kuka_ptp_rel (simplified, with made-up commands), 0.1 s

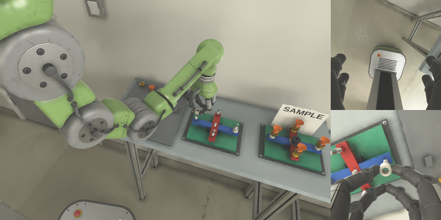R joints 39 8 28 77 119 149 20, 430 -482 105, 0 0 -100, 51 86 0, 14, tips 18 -15 146, 18 15 146, -18 5 146, -18 -6 145. L joints -17 -35 85 64 118 150 -125, 416 94 168, 0 0 -100, 17 -98 0, 126, tips 18 74 147, 18 -74 147, -18 -74 147, -18 74 147. Torso joints 814. Base. Camera -157 -431 721, 67 10 -74, 15 -99 0

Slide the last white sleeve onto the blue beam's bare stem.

R: PTP_REL {A1 -0.04, A2 0.31, A3 -0.64, A4 0.03, A5 0.55, A6 -0.68, A7 0.59}
R: GRIP(0.0)
L: PTP_REL {A1 -0.01, A2 0.05, A3 -0.01, A4 -0.04, A5 0.00, A6 0.00, A7 0.01}
